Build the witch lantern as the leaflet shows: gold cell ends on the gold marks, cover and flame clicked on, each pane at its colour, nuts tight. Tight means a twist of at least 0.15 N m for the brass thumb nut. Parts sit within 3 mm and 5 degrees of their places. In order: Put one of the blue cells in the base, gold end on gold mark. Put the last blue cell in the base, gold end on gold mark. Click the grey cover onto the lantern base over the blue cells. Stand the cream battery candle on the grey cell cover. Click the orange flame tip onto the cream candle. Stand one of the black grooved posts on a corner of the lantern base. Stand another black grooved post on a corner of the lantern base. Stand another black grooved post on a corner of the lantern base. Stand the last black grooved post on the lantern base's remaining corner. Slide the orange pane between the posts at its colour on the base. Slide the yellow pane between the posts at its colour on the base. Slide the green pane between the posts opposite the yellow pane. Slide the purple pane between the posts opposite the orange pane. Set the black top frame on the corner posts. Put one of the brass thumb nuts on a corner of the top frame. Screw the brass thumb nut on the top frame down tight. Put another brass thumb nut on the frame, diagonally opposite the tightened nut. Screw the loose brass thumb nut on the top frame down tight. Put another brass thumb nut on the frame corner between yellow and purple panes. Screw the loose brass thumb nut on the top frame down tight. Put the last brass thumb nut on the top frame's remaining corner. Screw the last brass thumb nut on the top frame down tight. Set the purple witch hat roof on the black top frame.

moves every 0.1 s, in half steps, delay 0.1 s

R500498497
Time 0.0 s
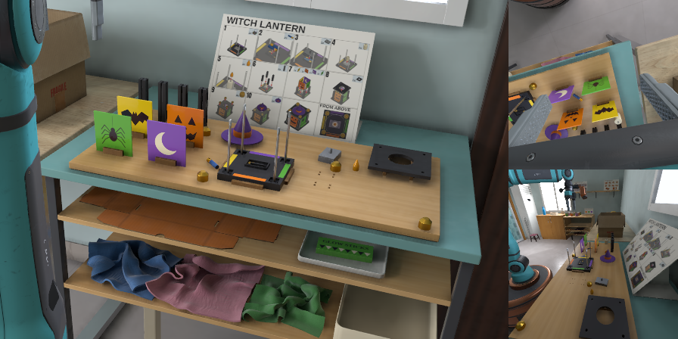C526 R413574535500600500406500535110

R509508502
R518522510500498500500
R537546525500496500500
R553568537
R566584546500494500500
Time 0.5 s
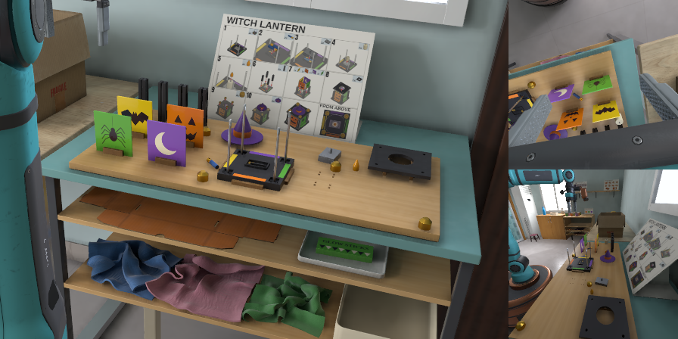C526 R417578538500600500406500534110

R572594549500494500500
R573596550501494499500
R573598550501494499460
R575598551501494499460
R575598551500492500460
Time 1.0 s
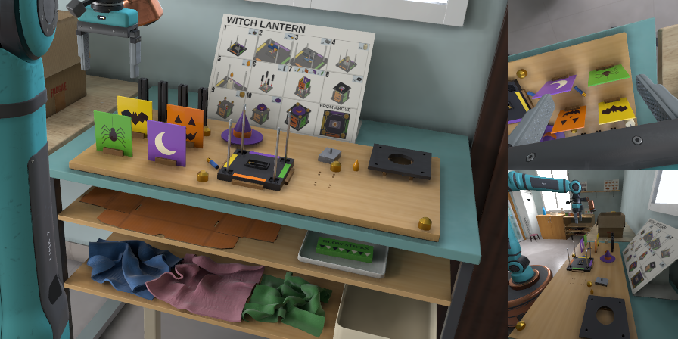C526 R431598549500600500405500530091

R575600551500492500460
R572600549503494500468
R569604546503494500500
R563608544
R554606538501496499500
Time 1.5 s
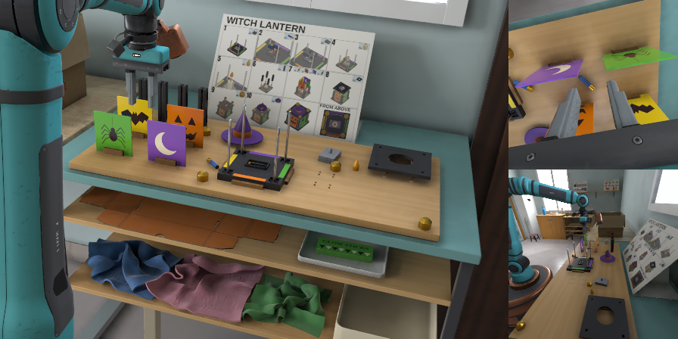C526 R445619559500600500403500525034

R543604530501496499500
R531588520
R518568510
R510542504
R503522500
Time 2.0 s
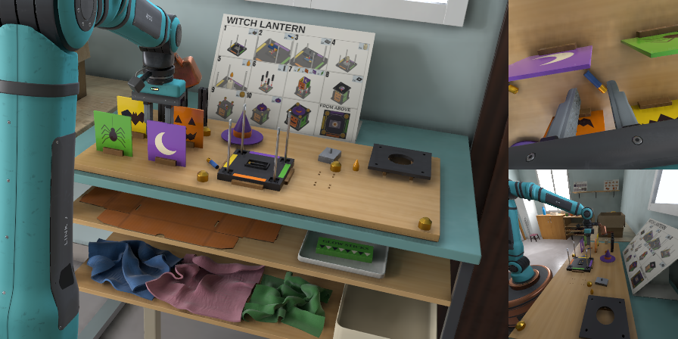C526 R452637564500600500403500523034

R501506499500500500500
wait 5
R500496497
hold
hold
hold
R501512499
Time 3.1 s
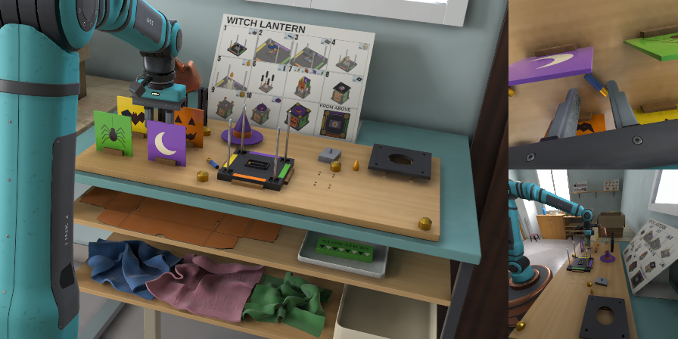C526 R452639564500600500403500523034

R500528500
R499538499
R500536497
R500524497
hold
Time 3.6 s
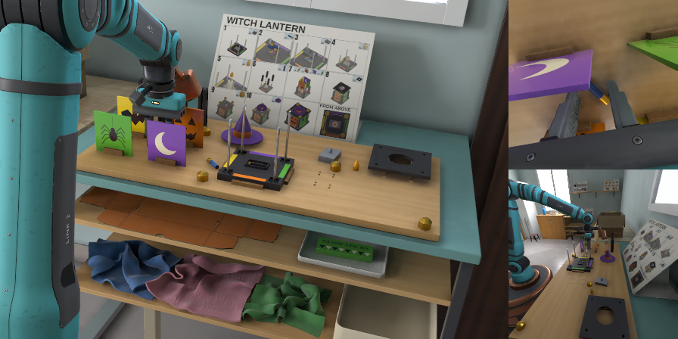C526 R452645565500600500403500523034

hold
hold
hold
R500498497500500500473
hold
hold
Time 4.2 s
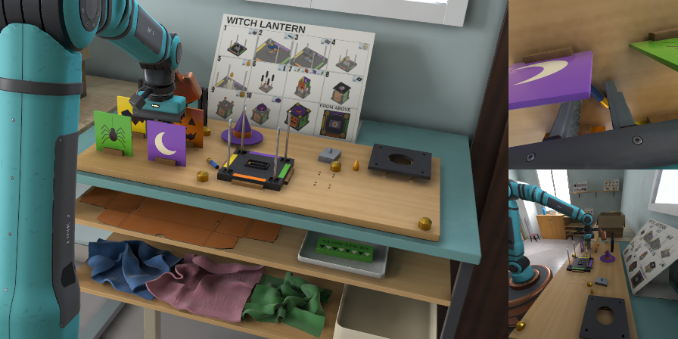C526 R452646564500600500403500523020

hold
hold
R501500499500500500497
hold
hold
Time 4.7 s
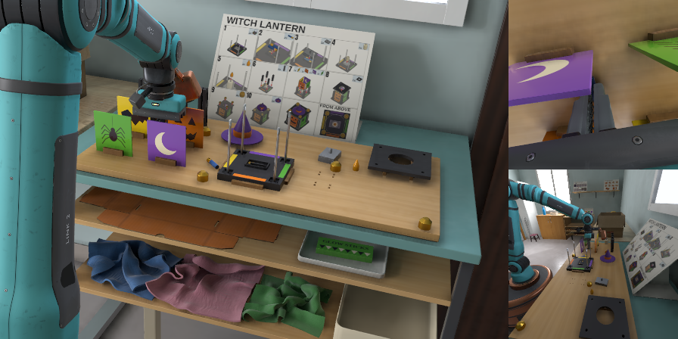C526 R452645564500600500403500523000

R500504500500500500506
hold
hold
R501498499
hold
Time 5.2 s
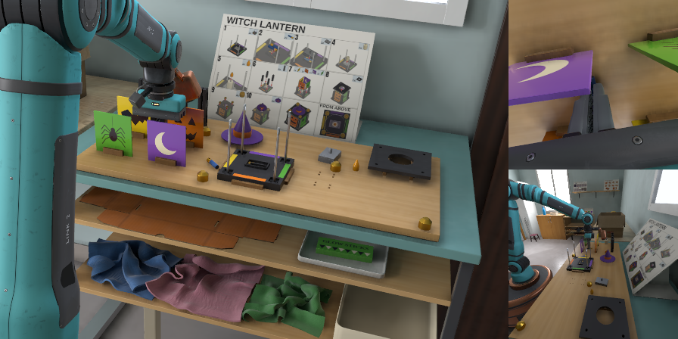C526 R452645564500600500403500523003

hold
hold
hold
R499498499500500500519
hold
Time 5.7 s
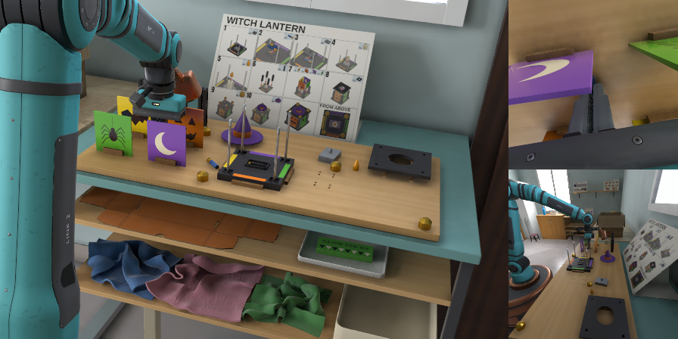C526 R452645564500600500403500523003

R500496497
hold
hold
hold
R493498502
R489498503
